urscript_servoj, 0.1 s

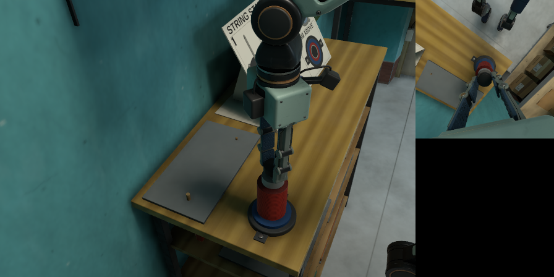R joints -32 25 -28 106 15 52 137, 490 76 157, 0 0 -100, -64 77 0, 36. Torso joints 360. Camera 413 554 643, 29 -70 -66, -95 -31 -9
servoj([-0.5549, 0.4443, -0.4871, 1.8563, 0.2640, 0.8993, 2.3938])
rq_move(188)
set_torso([0.360])

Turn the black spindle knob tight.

servoj([-0.6433, 0.4637, -0.5918, 1.8589, 0.3117, 0.9056, 2.8007])
rq_move(199)
